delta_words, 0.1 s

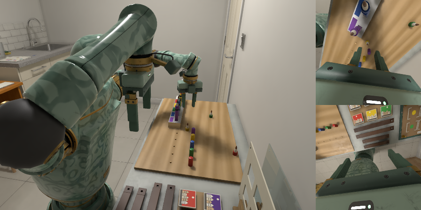R -44 249 464, 0 100 0, -20 0 -98, 110. L 148 436 910, 0 100 0, 99 0 11, 38. Base. Camera 590, 0 43 90, 100 1 0

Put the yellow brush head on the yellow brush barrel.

R right 0 L right 2 down 42 near 11 cw 2 B500500500
